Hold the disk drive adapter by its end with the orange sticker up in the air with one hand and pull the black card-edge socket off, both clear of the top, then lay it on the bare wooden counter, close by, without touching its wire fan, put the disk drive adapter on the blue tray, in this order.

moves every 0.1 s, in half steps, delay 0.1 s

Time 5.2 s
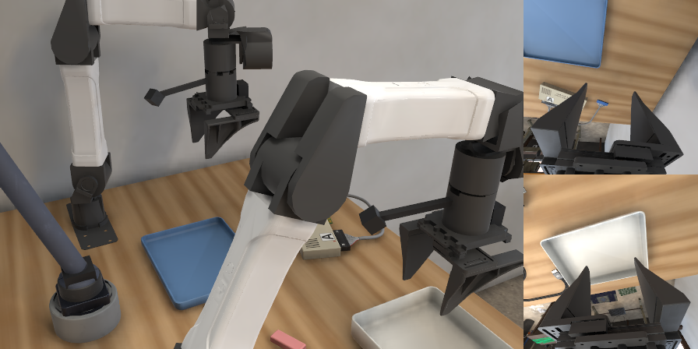C526 R553615396499600501455499589075 L471603491500600499456501590075

hold
R499498504501502498500 L514502499498492499500
R499496513502504493500 L536506497491478498500
R499494521502506491500 L563516497485458498500
R498494532503508489500 L591528500480436501500
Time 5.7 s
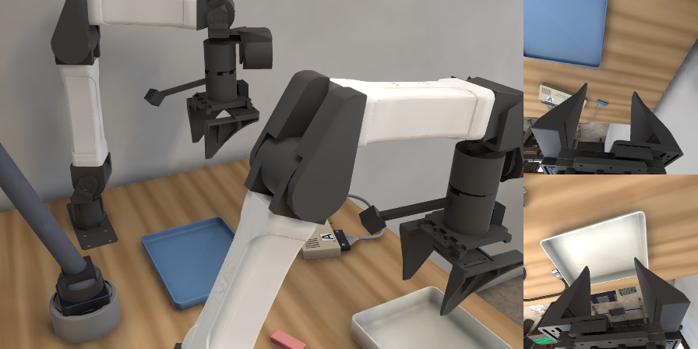C526 R553615396499600501455499589075 L472603491500600498455501589075

R494494543504510484500 L619538507474416504500
R491492554504510483500 L639548512469400508500
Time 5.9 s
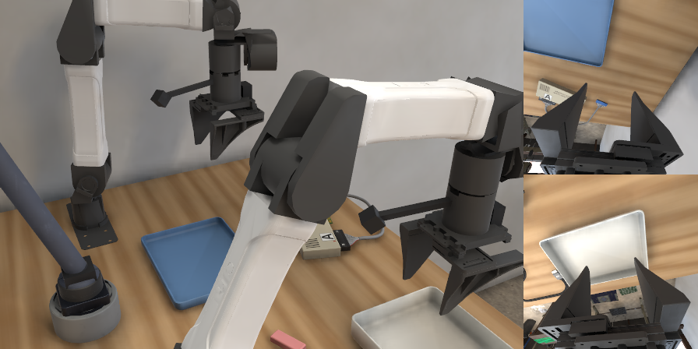C526 R553615398500600501456499590075 L476605491498600495445504583075

R489492563505512480500 L652552515467390508500
R488492573507514480500 L657556518466386511500
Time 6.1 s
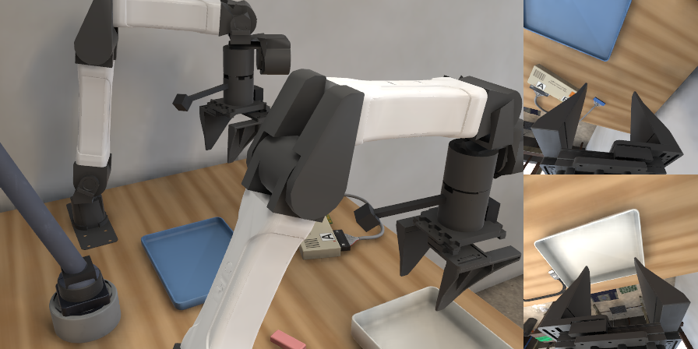C526 R552615402503600502457500590075 L486609493497599487426507567075

R487494580507516478500 L660556520464384511500
R485498586507518480500 L660556522464384511500
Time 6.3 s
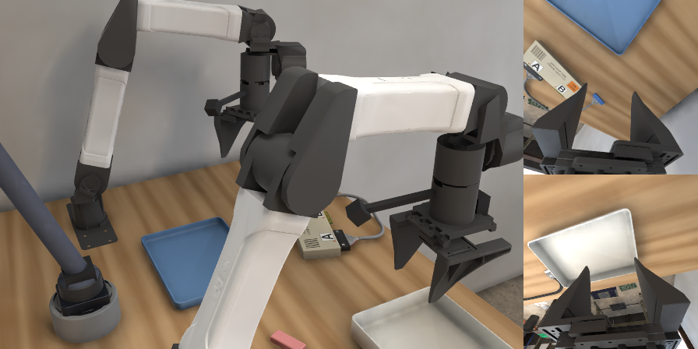C526 R551615405505600503458500591075 L493613494498598482415508552075

R488502590507516480500 L659556524464388511500
R490506593505516480500 L655556525466392511500
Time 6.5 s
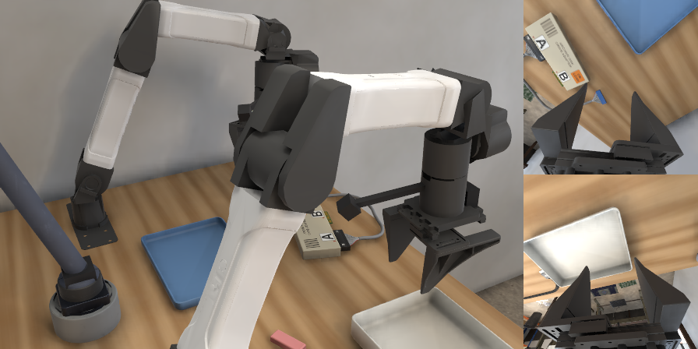C526 R550615411509600503460500592075 L502617496500597475405508531075

R494508590506514482500 L640556523469406510500
R496508581504514484500 L618556518475424506500
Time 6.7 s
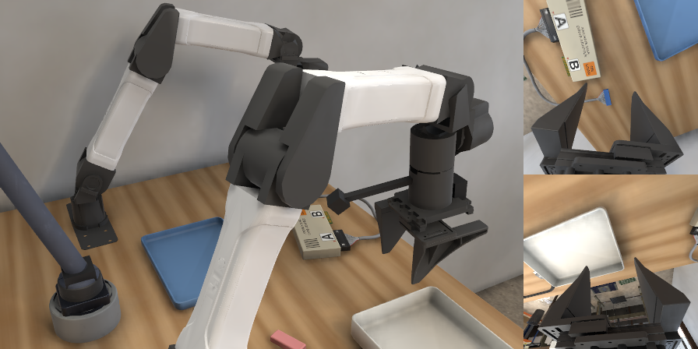C526 R549616417512599505462500592075 L511621498503595470401506509075

R499508570505512486500 L585556503481446507500
R503508561503510487500 L548558488485468508500
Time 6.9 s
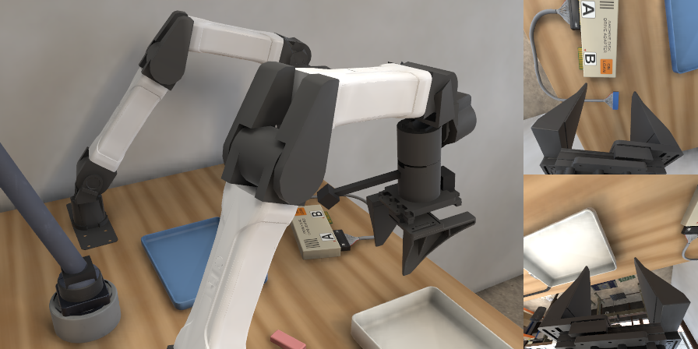C526 R547616421515599505463501593075 L518625499506594466400504493075

R503508547 L522552480489482507500
R503506536502504491500 L507544478493492506500
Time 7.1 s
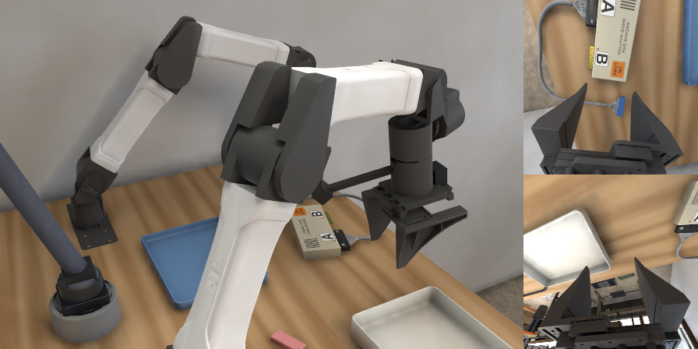C526 R546616426517598506465501594075 L522628498508593464401502484075

L497536480493496506500
R507504519501502496500
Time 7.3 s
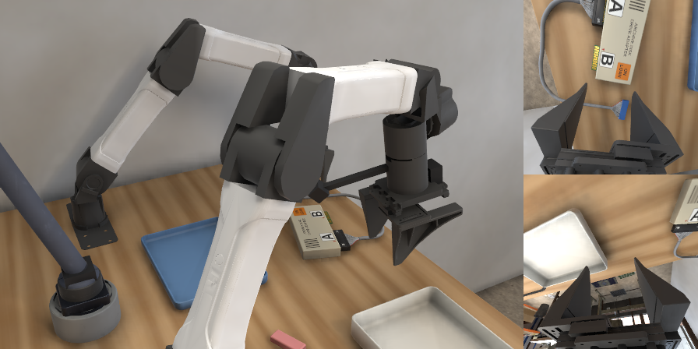C526 R546616427518598506465501594075 L521630498507593463401501483075

hold
hold
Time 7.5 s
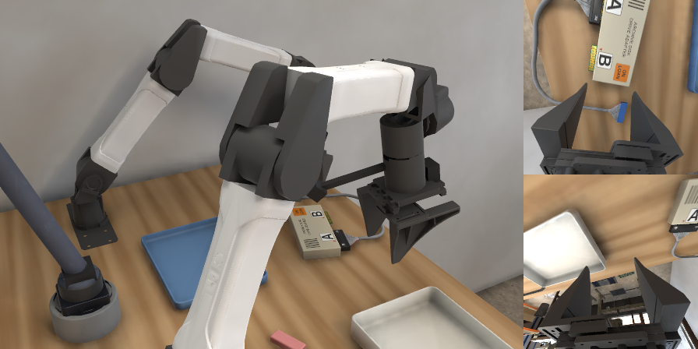C526 R546616427518598506465501594075 L521631497507593463401500483075

L499514490
hold
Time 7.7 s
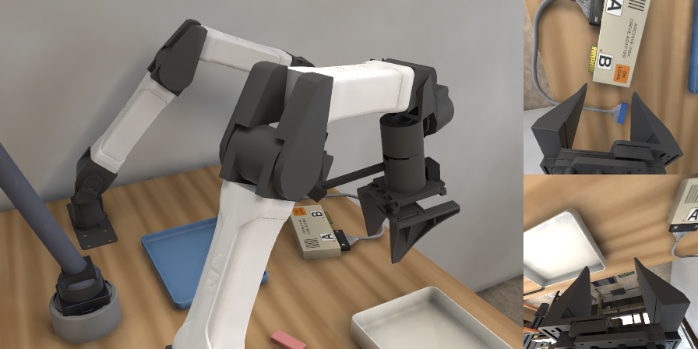C526 R546616427518598506465501594075 L522631497507593463401501483075

hold
L502510491498500500500
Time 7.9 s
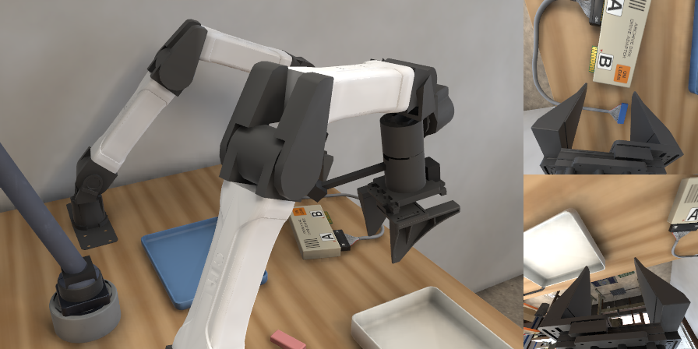C526 R546616427518598506465501594075 L521631497507593463401501483075

L506500492501500496500
L510502491504500493500
L510506491506500492500
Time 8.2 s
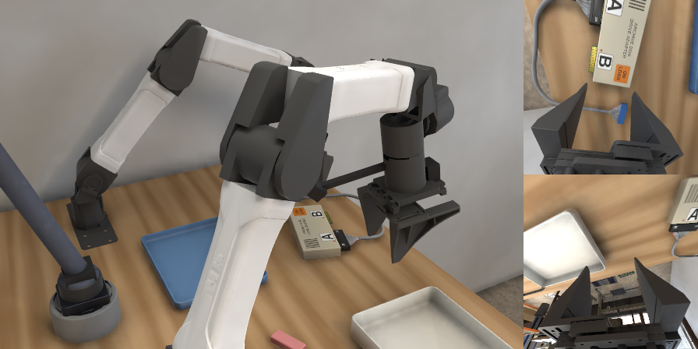C526 R546616428518598506465501594075 L522631497507593463401501483075

L507522488
L502542485506500499500
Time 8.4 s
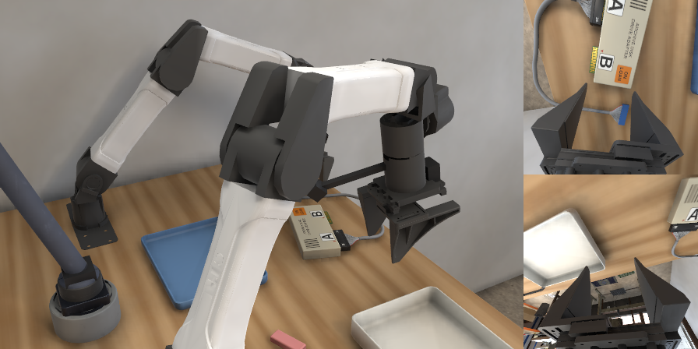C526 R546616428518598506465501594075 L522632497508593463401502484075

L500552484503498503500
L498556484
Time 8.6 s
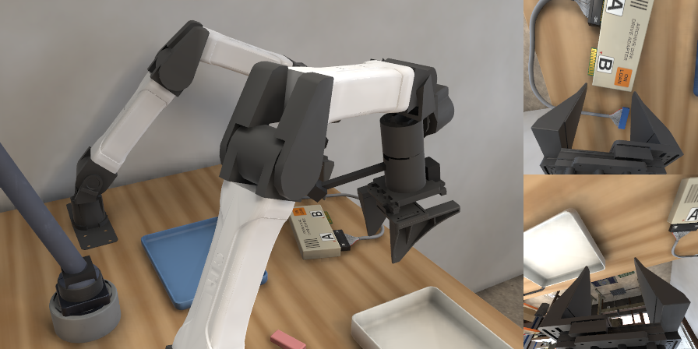C526 R546616428518598506465501594075 L522636495507593463401501484075

L496552484501498506500
L495546489
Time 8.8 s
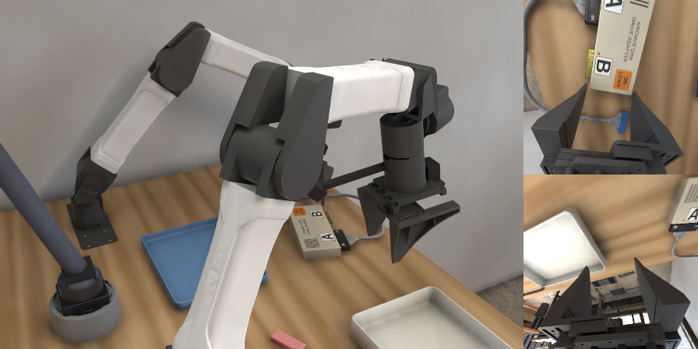C526 R546616428518598506465501594075 L522637495507593463401501484075

L494538491500500506500
hold
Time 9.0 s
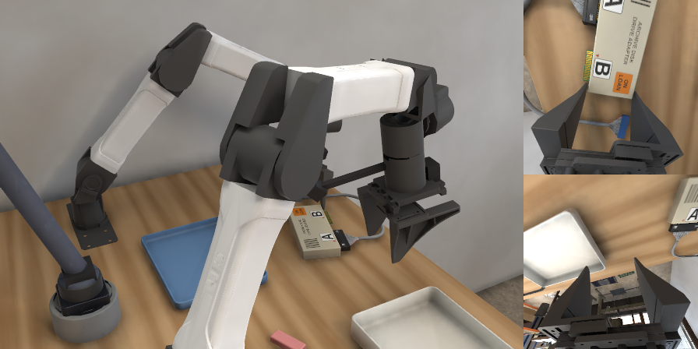C526 R546616428518598506465501594075 L521639494507593463401501484075

hold
hold
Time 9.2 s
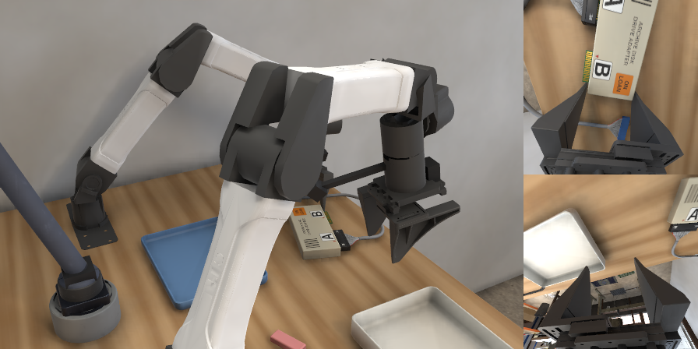C526 R546616428518598506465501594075 L521640494507593463401501484075

hold
hold
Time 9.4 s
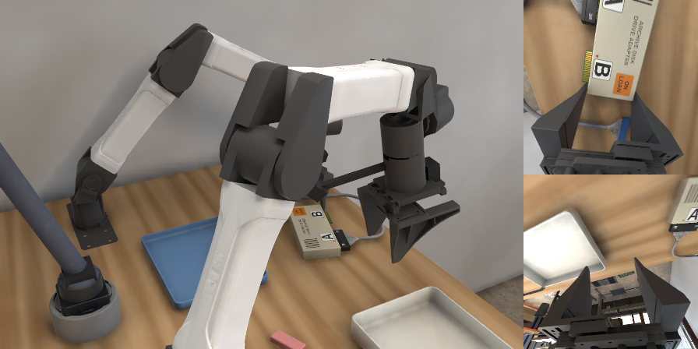C526 R546616428518598506465501594075 L521640494507593463401501484075

R508504523500504494500 L495524495500500506483
R507504535502510491500
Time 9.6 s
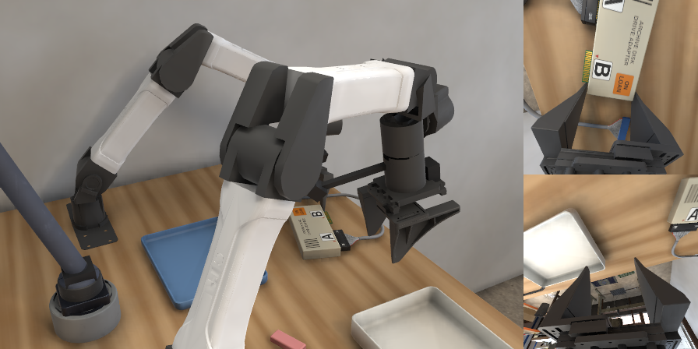C526 R546616428519598506466501594075 L521640494507593463401501484070

R504502557503514487500
R497502577504518483500
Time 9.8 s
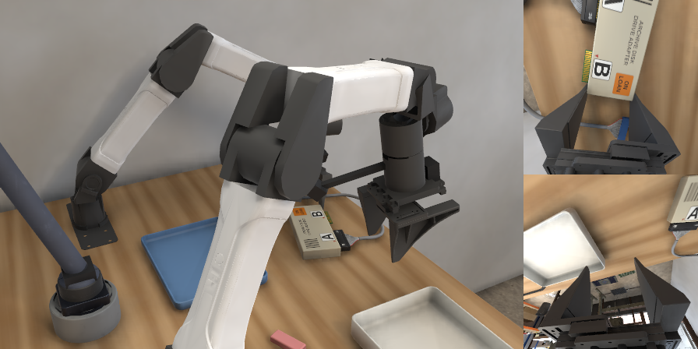C526 R546616430520598506467501594075 L521640494507593463401501483070

R487500596503520479500
R479500606502522477500 L495516495
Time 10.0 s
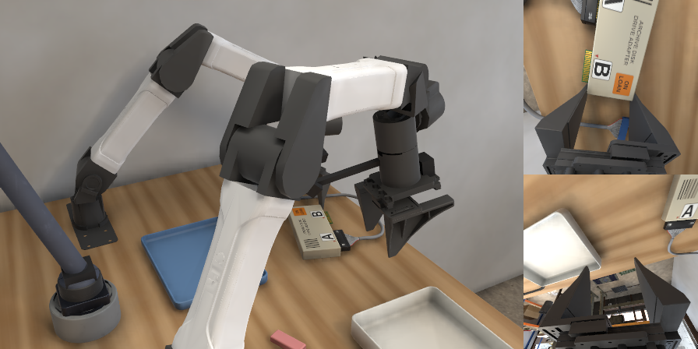C526 R545616434523597506469502595075 L521640494507593463401501483070

R474500616502524475500 L500484492498500500500
R471502621501524473500 L506450490497500495500
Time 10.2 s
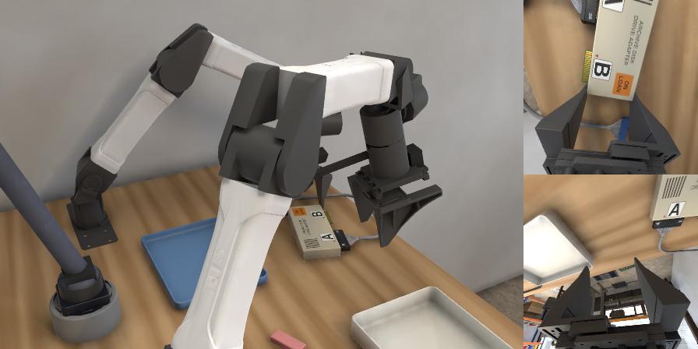C526 R543615442528596507472502596075 L521640494507593463401501483070

R471506615500522475500 L505430488496500493500
R471512606500520477500 L502414485
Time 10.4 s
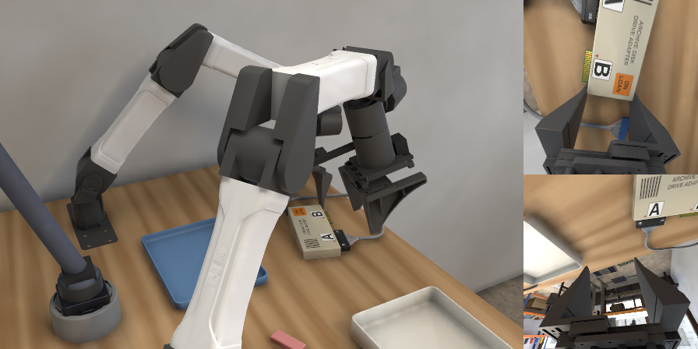C526 R541615451534594508475501597075 L521639494506593463401500483070

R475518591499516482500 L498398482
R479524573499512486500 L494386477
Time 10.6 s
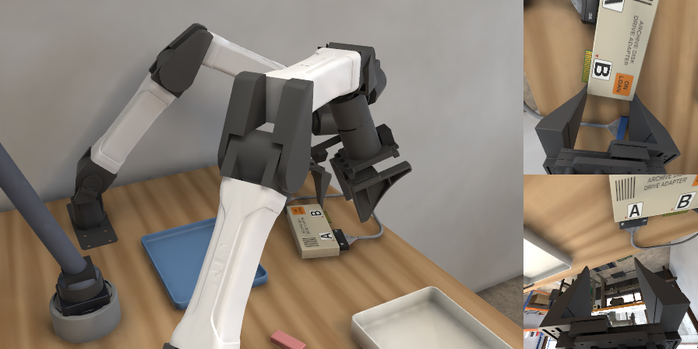C526 R538615459538592508477501597075 L520637493505593463401499483070

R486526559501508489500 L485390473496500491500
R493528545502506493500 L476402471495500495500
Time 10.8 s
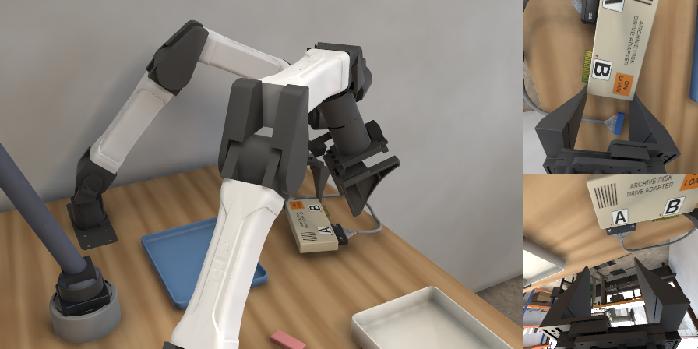C526 R537616464541591509479500598075 L519632493506593463401500484071

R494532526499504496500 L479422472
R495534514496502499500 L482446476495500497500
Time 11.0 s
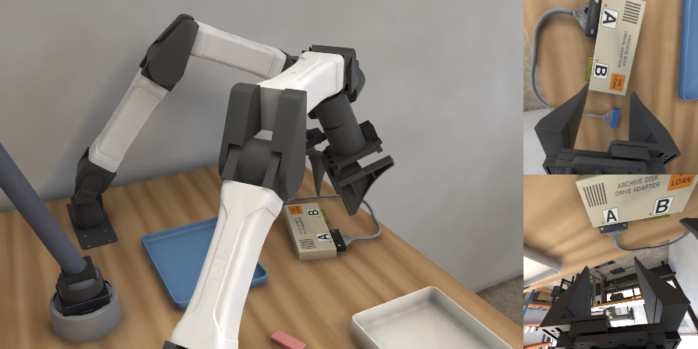C526 R536618465541591508479501598075 L518626491508592463401502484071

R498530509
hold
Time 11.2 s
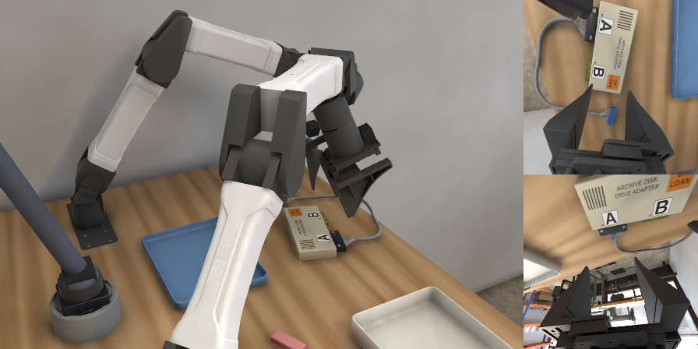C526 R536619466541591507479501598075 L518624491508592462401502484058

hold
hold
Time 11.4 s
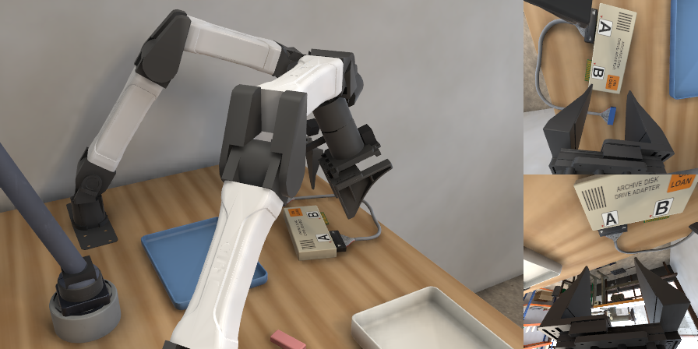C526 R536619466541591508479501598075 L517624490508592462401502484058

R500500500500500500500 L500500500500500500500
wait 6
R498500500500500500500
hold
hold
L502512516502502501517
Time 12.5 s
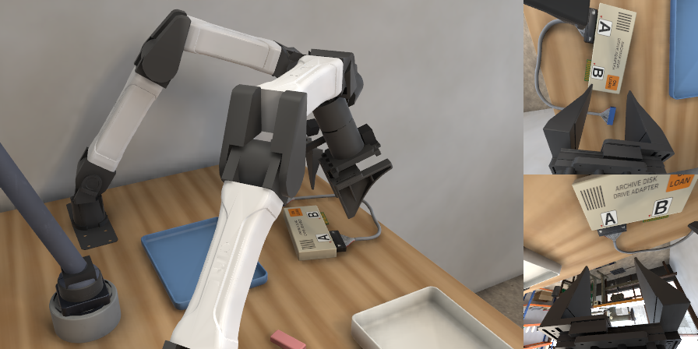C526 R536619466541591508479501598075 L517624491508592462401502484058

L506528532505502503500
L514540546507502502500
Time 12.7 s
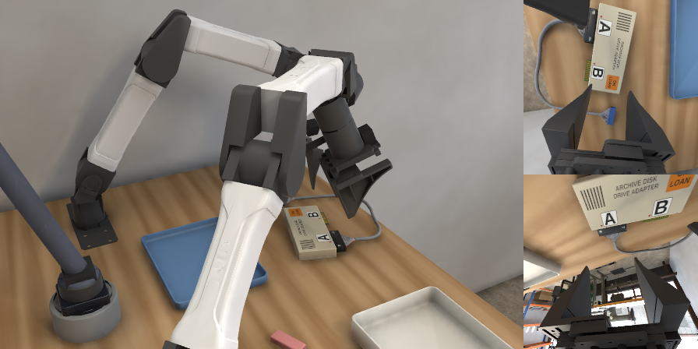C526 R536619466541591508479501598075 L517624491508592462401502484075

L520552555506502500500
L519552553506500500500
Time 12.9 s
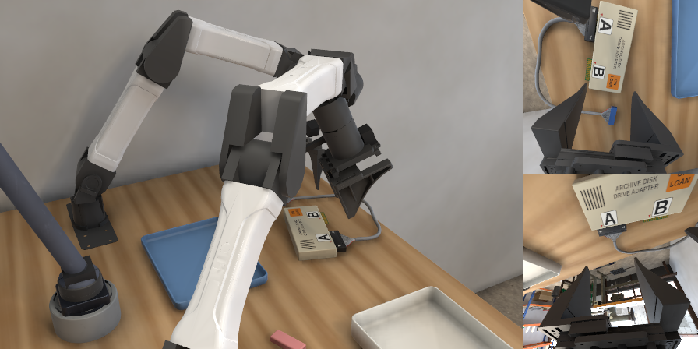C526 R536619466541591508479501598075 L518627493508593463401502484075

L516544539
L513530526
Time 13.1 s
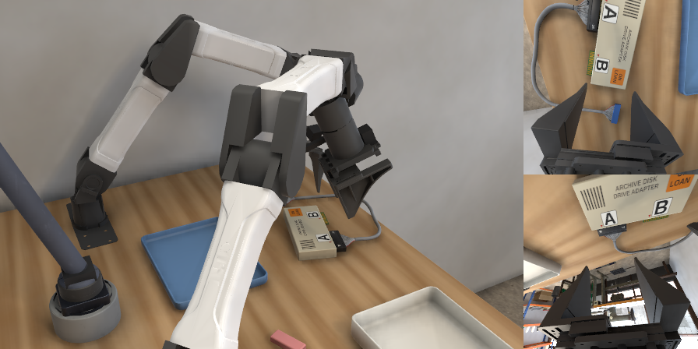C526 R536619466541591508479501598075 L519630497506593463401500483075

L514516515503502497500
hold
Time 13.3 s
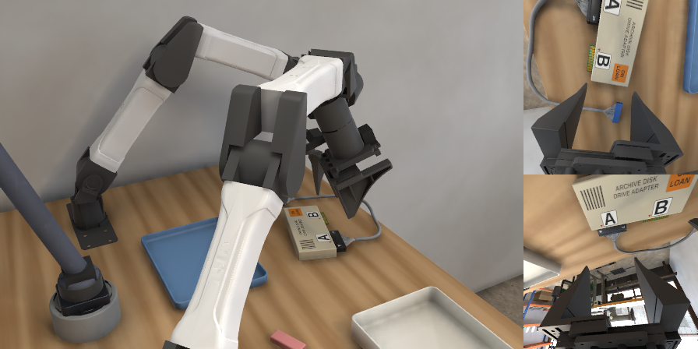C526 R536619466541591508479501598075 L519631497506593464401500483075

hold
hold
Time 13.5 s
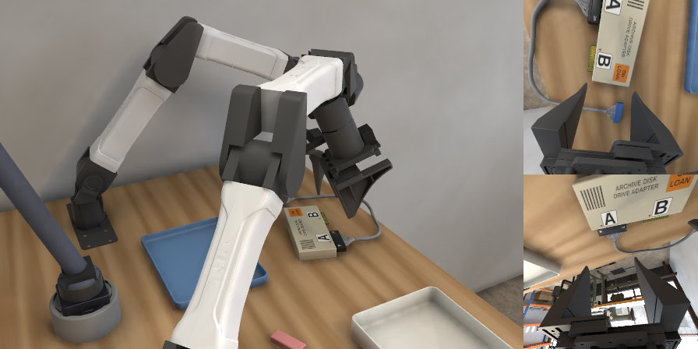C526 R536619466541591508479501598075 L519631497507593464401501484075

hold
L508506500501500498500
L508504492501498496500
L511506487500498492500
